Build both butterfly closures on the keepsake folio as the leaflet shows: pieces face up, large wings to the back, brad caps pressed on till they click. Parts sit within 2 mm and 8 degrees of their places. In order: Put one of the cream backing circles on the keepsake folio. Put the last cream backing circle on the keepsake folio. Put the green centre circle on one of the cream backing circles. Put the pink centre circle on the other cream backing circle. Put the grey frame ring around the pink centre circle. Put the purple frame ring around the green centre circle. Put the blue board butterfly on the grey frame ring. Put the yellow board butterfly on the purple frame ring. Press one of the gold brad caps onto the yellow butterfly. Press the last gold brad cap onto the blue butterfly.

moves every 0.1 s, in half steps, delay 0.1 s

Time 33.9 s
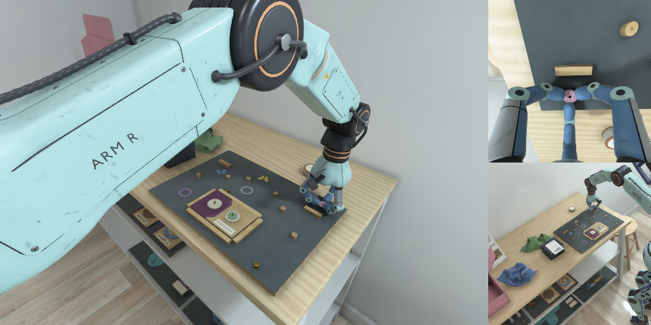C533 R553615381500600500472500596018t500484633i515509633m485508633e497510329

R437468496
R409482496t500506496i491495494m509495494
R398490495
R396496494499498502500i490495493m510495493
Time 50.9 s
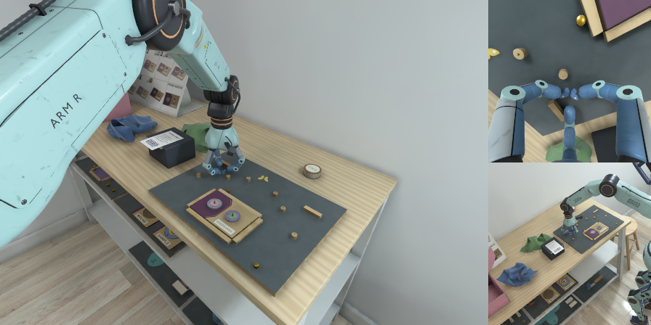C533 R485617417500600500402500517030t500478633i520512633m480512633e463507348

R500516500t500499499i498499499m502499499
R500510500t500503498i494497497m506497497
R500504500t500500501i499500501m501500501
Rt500504499i496497498m504497498
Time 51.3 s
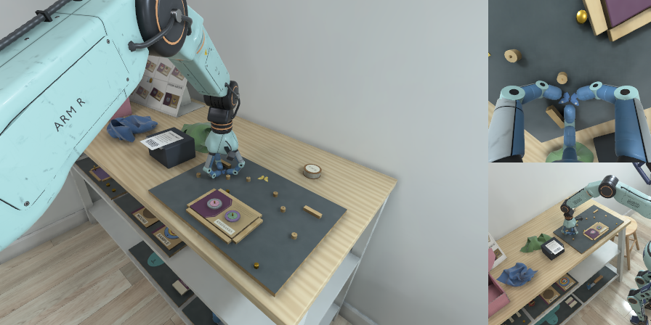C533 R485619417500600500402500517025t500478631i517510631m483510631e463508348

Rt500499502i503502503m497502503
Rt500503502i498499502m502499502
Rt500503502
Rt500504501i497498501m503498501
Rt500505500i496497500m504497500
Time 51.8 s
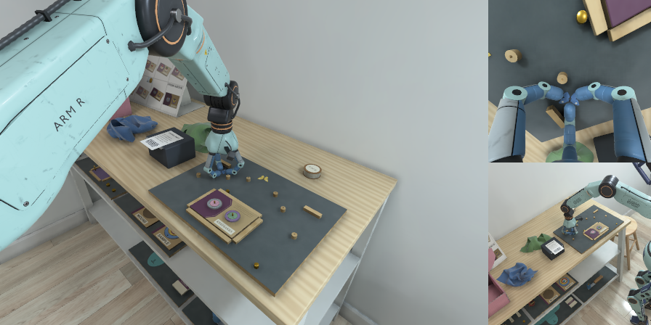C533 R485619417500600500402500517019t500482633i515509633m485509632e463508348

Ri496497500m504497500
Rt500499500i499500500m501500500
Rt500502498i497498497m503498497
Ri496498497m504498497
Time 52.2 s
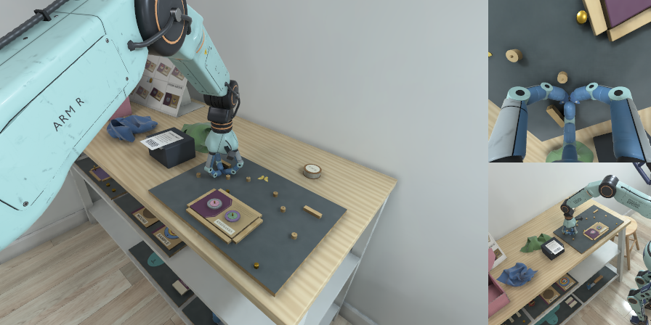C533 R485619417500600500402500517016t500483633i514508633m486508633e463508348

hold
R500496500
R501486498
R500468496500504500500
